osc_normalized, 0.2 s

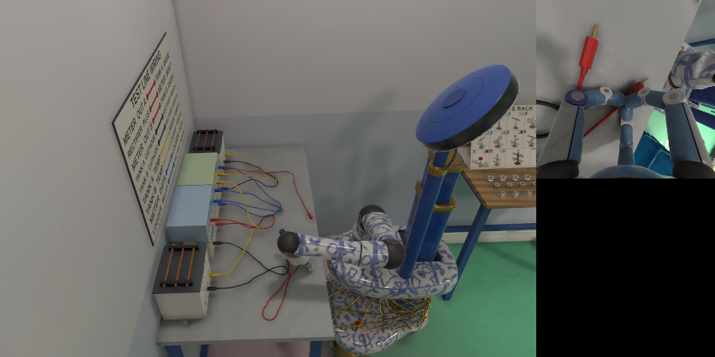R 350 175 5, -25 -45 -86, -97 6 25, 1, tips 0 -9 132, 6 3 128, -7 6 132. Base. Camera 459 1096 1134, 1 -78 -63, -100 1 -3

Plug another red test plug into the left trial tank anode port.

[0.001, 0.002, 0.025, 0.000, 0.000, 0.000, 1.00, 0.000, 0.007, -0.006, -0.013, -0.008, -0.011, 0.010, -0.006, -0.009, 0.000, 0.000, 0.000]
